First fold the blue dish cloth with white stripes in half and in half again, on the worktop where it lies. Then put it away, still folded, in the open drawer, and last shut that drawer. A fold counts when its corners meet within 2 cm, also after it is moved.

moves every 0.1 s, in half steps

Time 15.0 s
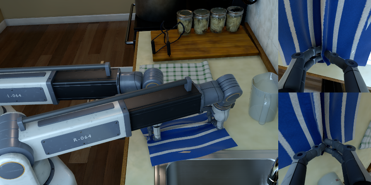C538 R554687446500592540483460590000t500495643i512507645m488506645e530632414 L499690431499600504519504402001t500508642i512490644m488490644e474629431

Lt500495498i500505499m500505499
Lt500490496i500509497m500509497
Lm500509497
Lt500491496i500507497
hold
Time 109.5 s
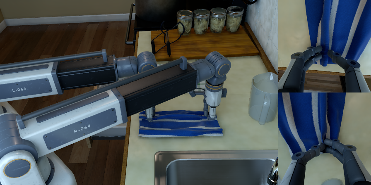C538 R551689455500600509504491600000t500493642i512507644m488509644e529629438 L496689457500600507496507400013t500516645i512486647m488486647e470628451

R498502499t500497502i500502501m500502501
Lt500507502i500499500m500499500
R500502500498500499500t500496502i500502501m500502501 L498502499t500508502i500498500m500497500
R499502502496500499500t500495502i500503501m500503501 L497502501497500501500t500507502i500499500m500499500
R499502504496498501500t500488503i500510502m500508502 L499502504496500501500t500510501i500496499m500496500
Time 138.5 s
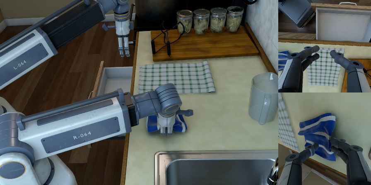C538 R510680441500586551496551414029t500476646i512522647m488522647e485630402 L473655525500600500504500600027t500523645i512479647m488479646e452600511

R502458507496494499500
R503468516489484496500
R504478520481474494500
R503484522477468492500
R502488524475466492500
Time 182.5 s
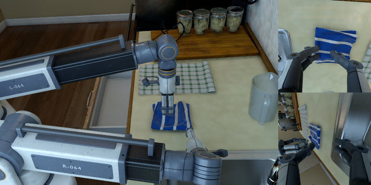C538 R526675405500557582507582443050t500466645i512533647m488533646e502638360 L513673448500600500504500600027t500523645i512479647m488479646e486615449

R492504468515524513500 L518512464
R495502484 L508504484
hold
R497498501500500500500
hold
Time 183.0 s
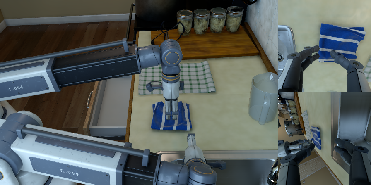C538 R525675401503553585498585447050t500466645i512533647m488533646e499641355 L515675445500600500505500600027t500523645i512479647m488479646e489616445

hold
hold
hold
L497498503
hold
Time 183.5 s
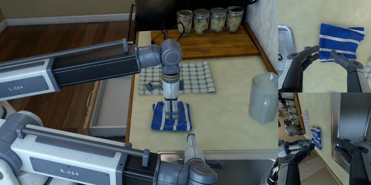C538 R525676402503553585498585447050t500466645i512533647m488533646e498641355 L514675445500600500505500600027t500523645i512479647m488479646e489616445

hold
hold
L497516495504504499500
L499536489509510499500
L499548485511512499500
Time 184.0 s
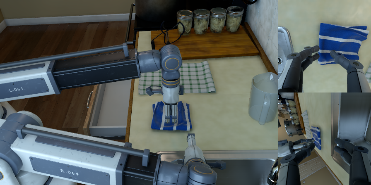C538 R525676402503553585498585447050t500466645i512533647m488533646e498641355 L515680444501600504509496600027t500523645i512479647m488479646e489619443

L500546487511510499500
L499540491507506498500
L499532497
L498518499
hold
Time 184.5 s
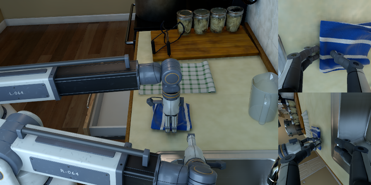C538 R525676402503553585498585447050t500466645i512533647m488533646e498641355 L515688443501600508512492599027t500523645i512479647m488479646e488627439

hold
hold
L497498501
L497500501
hold
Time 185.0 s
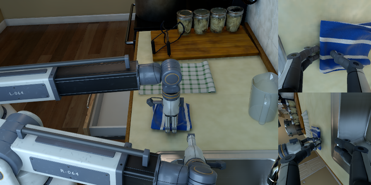C538 R525676402503553585498585447050t500466645i512533647m488533646e498641355 L515688443501600508512492599027t500523645i512479647m488479646e488628439

L497500501
L497500501
L497502501
hold
L498502499
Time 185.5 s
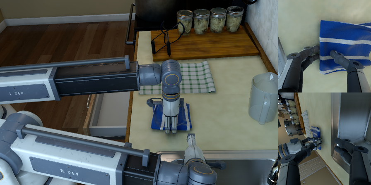C538 R525675402503553585498585447050t500466645i512533647m488533646e498641355 L515689443501600508512492599026t500523645i512479646m488479646e488628439

hold
hold
R499498502
Lm500499501
Lt500499500
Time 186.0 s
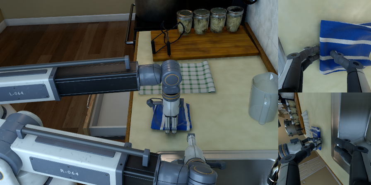C538 R525676402503553585498585447050t500466645i512533647m488533646e499641355 L515689443501600508512492599026t500523645i512479646m488480646e488628439

Lt500497500i500502501m500501501
L497502501502500501500t500496499i500502500m500502500
L499502504t500491497i500507498m500507498
L498504506504502501500t500486494i500511496m500512496
L498502506t500487495i500511496
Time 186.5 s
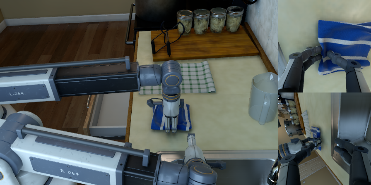C538 R526676402503553585498585447050t500466645i512533647m488533646e499641355 L515690443501600509513491599007t500511642i512487644m488488644e489629439

L497498503504500499500t500491497i500508498m500508498
Lt500495499i500505499m500505499
L499496502t500496500i500504500
L499498504t500495499i500504499m500505499
L499498504i500505499
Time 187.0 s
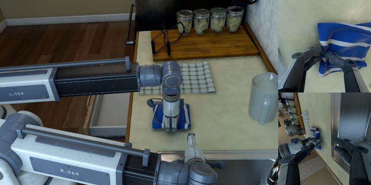C538 R526676402503553585498585447050t500466645i512533647m488533646e499641355 L515690444501599511513489599000t500506641i512491644m488491644e489629438

L499498504t500494498m500506498
Li500506498
Li500506498m500507498
Lt500494498
hold
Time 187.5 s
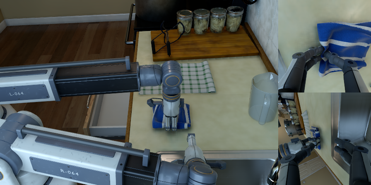C538 R526676402503553585498585447050t500466645i512533647m488533646e499641355 L515690444501599511513489599000t500506642i512492644m488492645e489629439

Lt500493497i500507498
Lm500508497
hold
Lt500492497i500507497
hold
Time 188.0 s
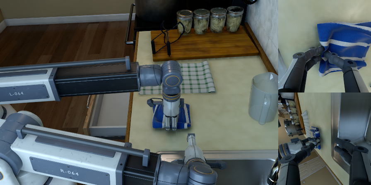C538 R526676402503553585498585447050t500466645i512533647m488533646e499641355 L515690444501599511513489599000t500506642i512492645m488492645e489629439

L497486503
L497464508i500508497
L498444512
L497432514t500492496m500508497
L497428516
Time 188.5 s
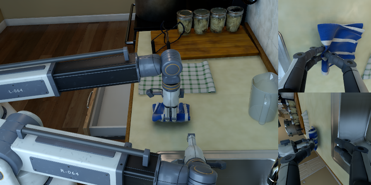C538 R526676402503553585498585447050t500466645i512533647m488533646e499641355 L515679446501599511513489599000t500506643i512493645m488492645e489621440

L494426517
L490426522i500508497m500509497
L489422528
L485420531t500491496
L482420534
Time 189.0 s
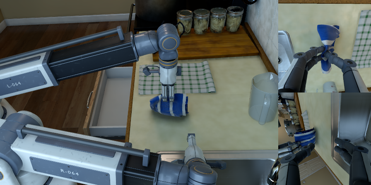C538 R526676402503553585498585447050t500466645i512533647m488533646e499641355 L513660452501599510513489599000t500506643i512493645m488493646e487605445

L480426533i500508497
L482436530m500509496
L487454521
L492476510i500509496
L497492503
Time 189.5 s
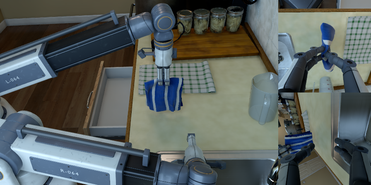C538 R526676402503553585498585447050t500466645i512533647m488533646e499641355 L510649458501599510512490599000t500506643i512493645m488493646e485594450

hold
hold
hold
hold
L498498499
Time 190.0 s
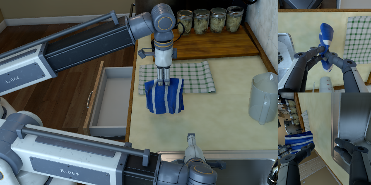C538 R526676402503553585498585447050t500466645i512533647m488533646e499641355 L510649458501599511512489599000t500506643i512493645m488493646e485594450

hold
L498498499
hold
hold
hold
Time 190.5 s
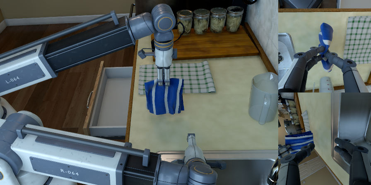C538 R526676402503553585498585447050t500466645i512533647m488533646e499641355 L510649458501599511512489599000t500506643i512493645m488493646e485594450

hold
hold
hold
hold
hold
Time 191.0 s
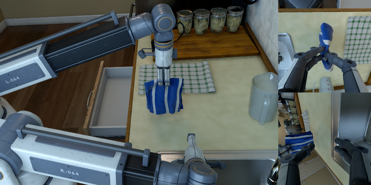C538 R526676402503553585498585447050t500466645i512533647m488533646e499641355 L510649458501599511512489599000t500506643i512493645m488493646e485594450

hold
hold
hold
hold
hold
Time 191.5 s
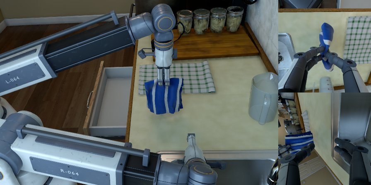C538 R526676402503553585498585447050t500466645i512533647m488533646e499641355 L510649458501599511512489599000t500506643i512493645m488493646e485594450

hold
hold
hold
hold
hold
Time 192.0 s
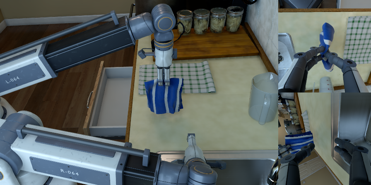C538 R526676402503553585498585447050t500466645i512533647m488533646e499641355 L510649458501599511512489599000t500506643i512493645m488493646e485594450

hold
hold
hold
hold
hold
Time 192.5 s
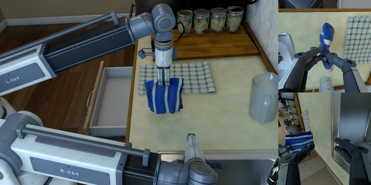C538 R526676402503553585498585447050t500466645i512533647m488533646e499641355 L510649458501599511512489599000t500506643i512493645m488493646e485594450

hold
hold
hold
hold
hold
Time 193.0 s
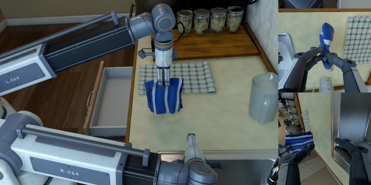C538 R526676402503553585498585447050t500466645i512533647m488533646e499641355 L510649458501599511512489599000t500506643i512493645m488493646e485594450

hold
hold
Rt500499500i500501500m500501500 L497498501500496500500
Rt500491500i500509500m500510500 L495498503500478500500
Rt500482500i500518500m500518500 L494496504500458500500
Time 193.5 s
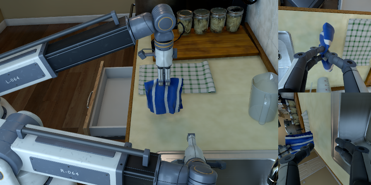C538 R526676402503553585498585447059t500461645i512537647m488537647e499641355 L510649458500599511503489599000t500506643i512493645m488493646e485595450

Rt500476500i500524500m500525500 L492496506500444500500
Rt500473500i500526500m500527500 L492496506502440501500
Rt500475500i500525500m500521501 L492498506502440501500
Rt500483499i500517499m500514500 L492498506500442500500
Rm500509499 L492498506500442500500
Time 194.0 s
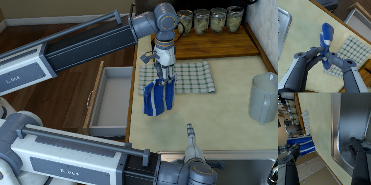C538 R526676402503553585498585447126t500426646i512573647m488570647e499641355 L508649459495599510454489588000t500506643i512493645m488493646e487594452

L492496506500442500500
L492496506500442500500t500490495
L491496508500442500500
L494498506500440500500
L496498507500440500500
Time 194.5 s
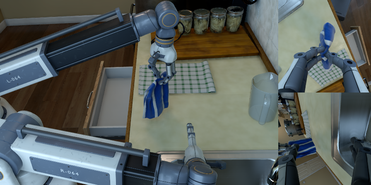C538 R526676402503553585498585447126t500424645i512573647m488574646e499641355 L507649460491599507420489559000t500506643i512493645m488493646e488594455

L496498507500442500500
L496496507500442500500
L496496505500442500500
L498496506500442500500
L498498506500442500500
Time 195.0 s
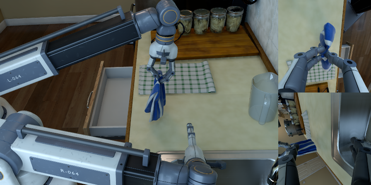C538 R526676402503553585498585447126t500424645i512573647m488574646e499641355 L507649462489599501401489507000t500506643i512493645m488493646e489594458

L500498506501440498500
L500496506501440498500
L500496506500442500500
L500496506500442500500
L502498507500442500500
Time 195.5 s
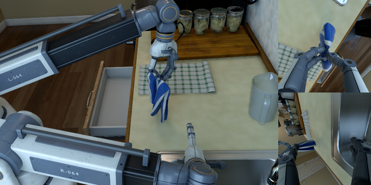C538 R526676402503553585498585447126t500424645i512573647m488574646e499641355 L507649463490599496408489462000t500506643i512493645m488493646e489594462

L504498506500440500500
L504498506500440500500
L503496505500442500500
L503496505500442500500
L504496506500442500500
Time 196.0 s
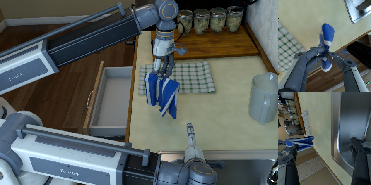C538 R526676402503553585498585447126t500424645i512573647m488574646e499641355 L509649464493599492443489419000t500506643i512493645m488493646e489594466

L504498506501442498500
L504498506501442498500
L503496505500444500500
L501496504500464500500
hold
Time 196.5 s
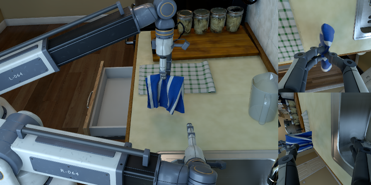C538 R526676402503553585498585447126t500424645i512573647m488574646e499641355 L511649466498599490480490403000t500506643i512493645m488493646e487594468

L498498499500498500500
hold
hold
hold
hold
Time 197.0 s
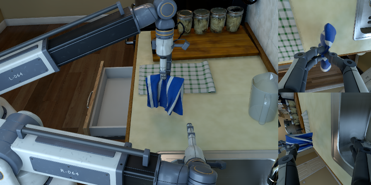C538 R526676402503553585498585447126t500424645i512573647m488574646e499641355 L511649466498599490480490403000t500506643i512493645m488493646e488594468

hold
hold
hold
hold
hold
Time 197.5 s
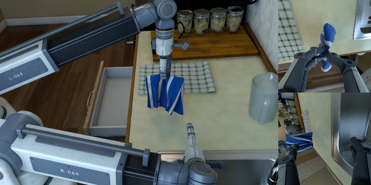C538 R526676402503553585498585447126t500424645i512573647m488574646e499641355 L511649466498599490480490403000t500506643i512493645m488493646e488594468

hold
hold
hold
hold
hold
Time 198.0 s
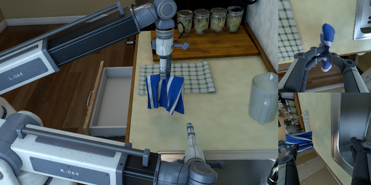C538 R526676402503553585498585447126t500424645i512573647m488574646e499641355 L511649466498599490480490403000t500506643i512493645m488493646e488594468

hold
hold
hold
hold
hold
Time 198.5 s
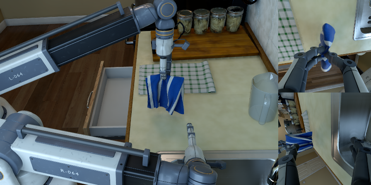C538 R526676402503553585498585447126t500424645i512573647m488574646e499641355 L511649466498599490480490403000t500506643i512493645m488493646e488594468

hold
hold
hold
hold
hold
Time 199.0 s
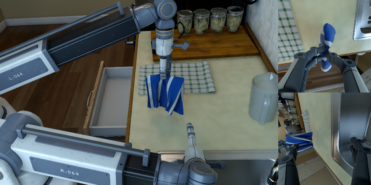C538 R526676402503553585498585447126t500424645i512573647m488574646e499641355 L511649466498599490480490403000t500506643i512493645m488493646e488594468

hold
L477496520498516499500
L456496538498534499500
L437496555499548497500
L431496561501556498500
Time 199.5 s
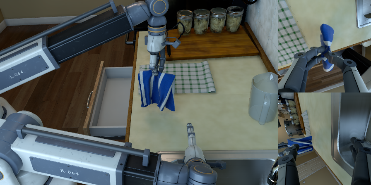C538 R526676402503553585498585447126t500424645i512573647m488574646e499641355 L504649472496599490462489408000t500506643i512493645m488493645e482594473

L428496564500560500500
L428496564500560500500
L427496566500560500500
L427498566500560500500
L430498565500560500500
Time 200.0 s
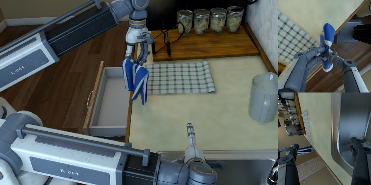C538 R526676402503553585498585447126t500424645i512573647m488574646e499641355 L485648490492599493418489443000t500506643i512493645m488493645e468594485

L430498565502560501500
L431496567502560501500
L433498568502562501500
L434498571502562501500
L434500571502560501500
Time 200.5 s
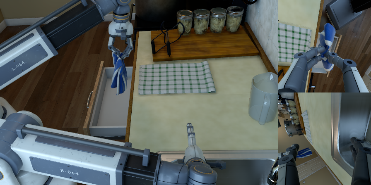C538 R526676402503553585498585447126t500424645i512573647m488574646e499641355 L468648508489599499401489492000t500506643i512493645m488493645e454595496

L435500573502560501500
L437502574502560501500
L438502576504562501500
L440502577504560501500
L445506576504560501500
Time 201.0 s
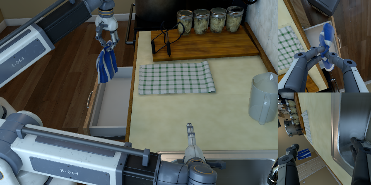C538 R525676402503553585498585447126t500424645i512573647m488574646e499641355 L453649527490599506410488542000t500506643i512493645m488493645e441596508

L450512578504560501500
L462520582504560501500
L470528589504560501500
L481538595506558502500
L490546598506556502500
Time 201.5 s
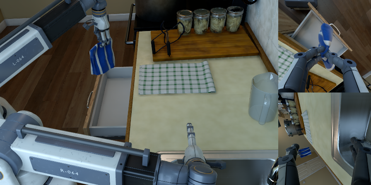C538 R525675402503553585498585447126t500424645i512573647m488574646e499641355 L446657550494599513442485580000t500506643i512493645m488493645e432601522

L498550599508556503500
L503554598507556504500
L503562592507556504500
L505572584506554502500
L504584571506544502500
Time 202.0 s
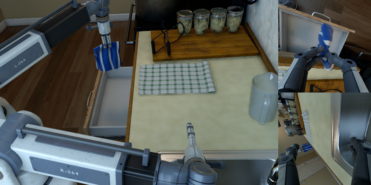C538 R525676402503553585498585447126t500424645i512573647m488574646e499641355 L447673573498598519486481597000t500506643i512493645m488493645e432614540

L504594556506530502500
L506602540506518500500
L506606527504512499500
L506608519504510499500
L505604516504508501500
